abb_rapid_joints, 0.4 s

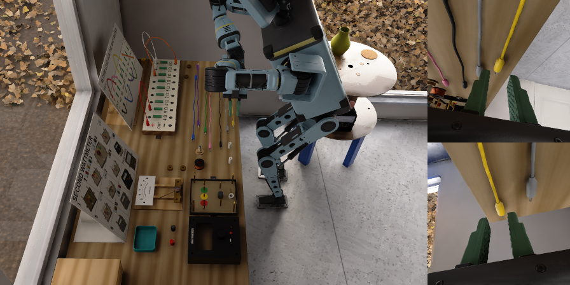R joints 122 22 -120 132 -96 103 21, 309 -214 46, 2 -62 -79, 100 3 0, 24. L joints 124 10 -120 124 -87 99 25, 305 158 46, 0 63 -78, -100 -1 0, 24. Torso joints 370. Base. Camera 458 1596 1420, -3 -67 -74, -100 0 4
T_ROB_R: MoveAbsJ [122.1,21.9,-120.5,132.2,-95.8,102.9,20.6], vmax, fine, tool0;
T_ROB_R: g_MoveTo 24.2;
T_ROB_L: MoveAbsJ [124.0,9.6,-120.1,124.4,-86.8,98.9,25.0], vmax, fine, tool0;
T_ROB_L: g_MoveTo 24.2;
Set_torso [369.7];
Set_base [0.0,0.0,0.0];

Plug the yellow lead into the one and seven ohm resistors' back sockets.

T_ROB_R: MoveAbsJ [119.8,24.8,-124.0,130.4,-100.9,100.8,18.9], vmax, fine, tool0;
T_ROB_L: MoveAbsJ [121.6,11.3,-123.8,124.1,-91.7,97.1,24.6], vmax, fine, tool0;
